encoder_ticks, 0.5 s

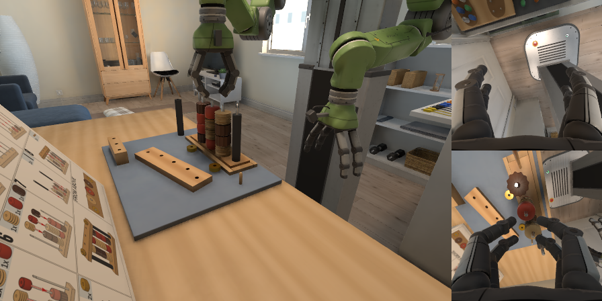R joints -33 -30 72 72 118 150 -14, 374 -4 974, 1 1 -100, -97 26 0, 33, tips 19 -24 147, 18 24 147, -18 23 146, -18 -24 146. L joints -2 -48 -4 134 30 -99 108, 141 196 808, 0 0 -100, -26 -97 0, 126, tips 18 74 147, 18 -74 147, -18 -74 147, -18 74 147. Torso joints 794. Base. Camera 665 528 1095, -47 -77 -43, -85 52 0
1670,1711,2865,2868,3391,3760,1892,33,19,-24,147,18,24,147,-18,23,146,-18,-24,146,2023,1497,2006,3577,2389,925,3272,126,18,74,147,18,-74,147,-18,-74,147,-18,74,147,794,0,0,2048

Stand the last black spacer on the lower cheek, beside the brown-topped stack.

1889,1613,2953,2868,3398,3750,2053,33,19,-24,147,18,24,147,-18,24,147,-18,-24,146,2021,1501,1995,3586,2390,921,3275,126,18,74,147,18,-74,147,-18,-74,147,-18,74,147,792,0,0,2048
